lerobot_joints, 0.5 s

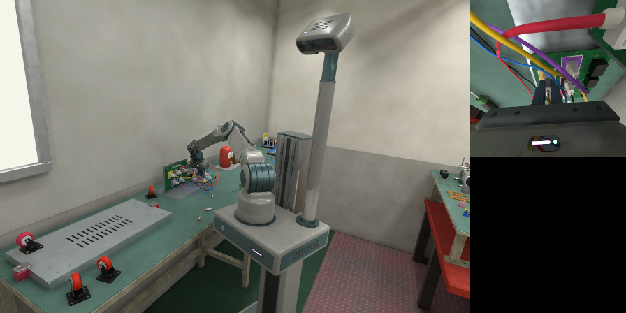R joints 117 70 34 59 115 -58 -89, -155 -688 49, -38 -14 -92, 35 -94 0, 10. Torso joints 604. Base. Camera 768 678 658, -63 -73 -28, -77 64 6
{"j1.pos": 116.8, "j2.pos": 70.3, "j3.pos": 34.2, "j4.pos": 59.2, "j5.pos": 115.0, "j6.pos": -57.7, "j7.pos": -89.1, "grip.pos": 9, "t1.pos": 604.1, "forward.pos": 0.0, "left.pos": 0.0, "turn_left.pos": 0.0}

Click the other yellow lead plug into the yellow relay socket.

{"j1.pos": 116.1, "j2.pos": 73.0, "j3.pos": 33.7, "j4.pos": 57.1, "j5.pos": 114.7, "j6.pos": -56.9, "j7.pos": -89.3, "grip.pos": 0, "t1.pos": 603.3, "forward.pos": 0.1, "left.pos": 0.0, "turn_left.pos": 0.0}
